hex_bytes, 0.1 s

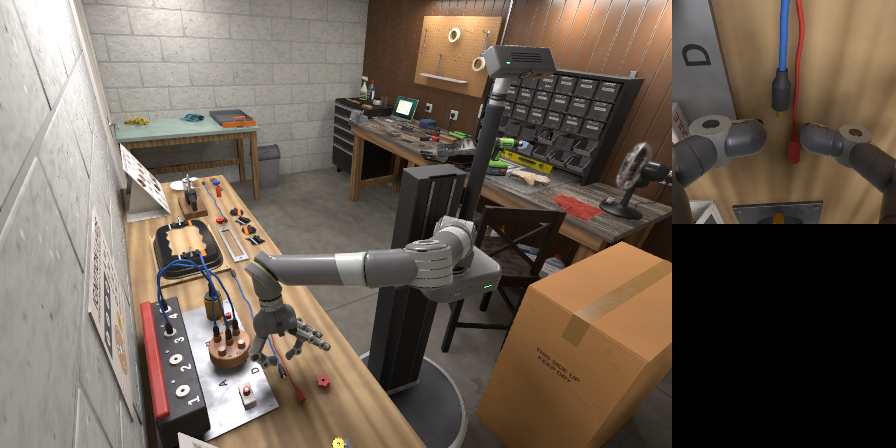R -105 811 651, 15 97 -18, 90 -6 44, 23, tips 0 -24 158, 30 125 157, 0 22 160, -30 124 157. Base. Camera 867, 3 49 87, 100 -5 0

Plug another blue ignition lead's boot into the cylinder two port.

80680480F7FE7F57FCDA0800800800800800800800800800800800800800800800
